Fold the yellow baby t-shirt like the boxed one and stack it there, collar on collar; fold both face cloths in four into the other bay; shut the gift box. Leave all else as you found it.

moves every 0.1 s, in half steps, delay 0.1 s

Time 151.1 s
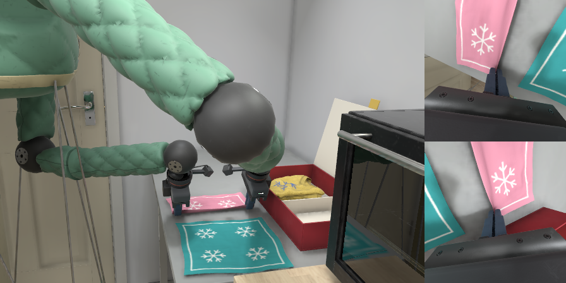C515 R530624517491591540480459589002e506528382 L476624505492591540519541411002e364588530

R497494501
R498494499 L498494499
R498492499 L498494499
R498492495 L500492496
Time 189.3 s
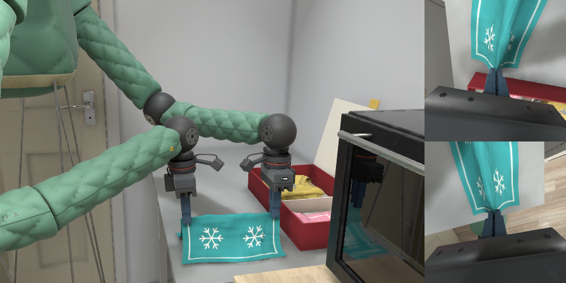C515 R486606459509600497517495402002e397572369 L541606469500600495482505598002e456557565

R499460487496498494500 L499458491496498498500
R500462485496498494500 L499460491496496500500
R500462485496496494500 L499460491496496500500
R500466485 L499466491496498498500
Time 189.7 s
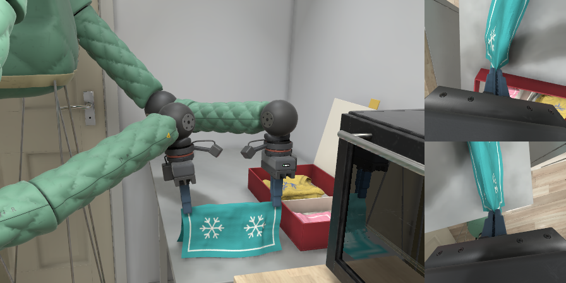C515 R487598456513599495519492402002e399570366 L541598466501600492480508598002e457556565

R499468487497498497500 L499470491496498498500
R498476490497498497500 L499476493496498498500
R496484494497498497500 L497482497496498498500
R497490497 L496490498
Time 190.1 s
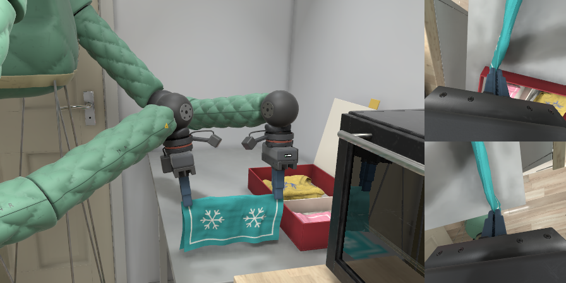C515 R487593453515599493520490403002e400568363 L541593465502599490479510597002e458556565

hold
hold
hold
hold
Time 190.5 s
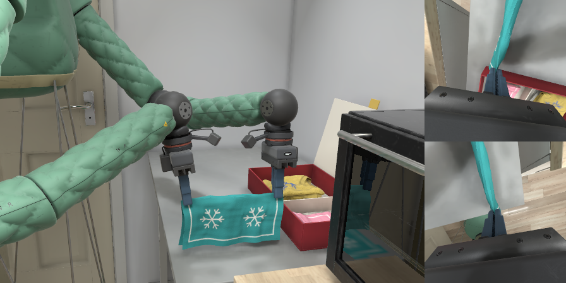C515 R487593453516599493520490403002e400568363 L541593464502599489479511597002e458556564

hold
hold
hold
hold
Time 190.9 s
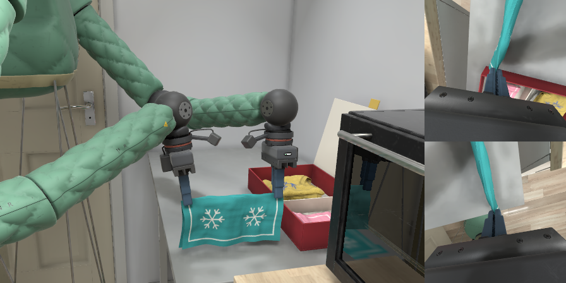C515 R487593453516599493520490403002e400568363 L541593464502599489479511597002e458556564

hold
hold
hold
hold
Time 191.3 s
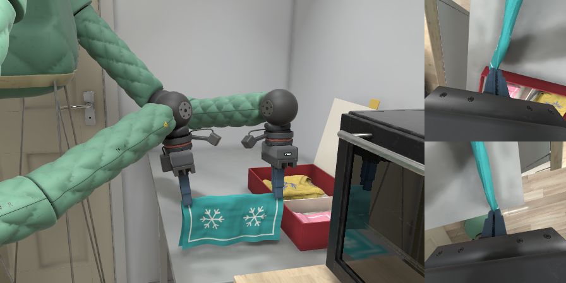C515 R487593453516599493520490403002e400568363 L541593464502599489479511597002e458556564

hold
hold
hold
R497504503498500499500 L498502504
R498510506 L497508507
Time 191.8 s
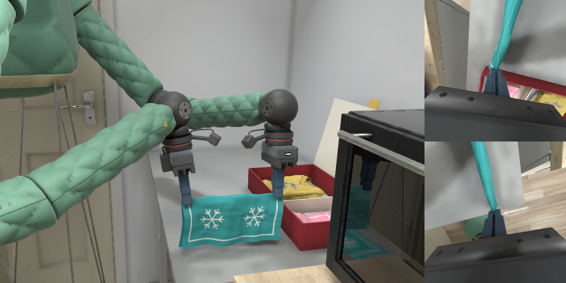C515 R487593453516598493520490403002e400568363 L541593464502599489479511597002e458556565

R496514509496500500500 L496514509498500499500
R495514511 L495516511496500498500
R495516511496500498500 L495516513496500498500
R495516513496500498500 L495514513496500498500e488510504
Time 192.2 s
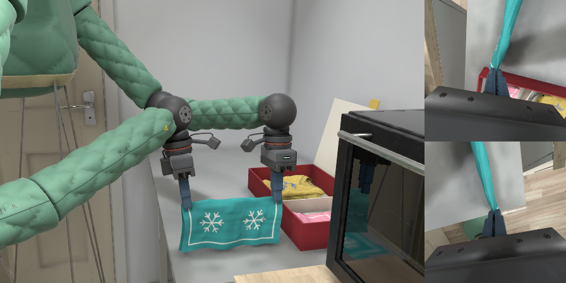C515 R487597454516598490520487403002e400569365 L541597466502599488479512597002e455557567

R493514517496500498500 L494512515494500498500e486512503
R494510519496500500500 L492510518
R493510523496500500500 L494508524496500498500
R492510525494500500500 L494508526494500500500
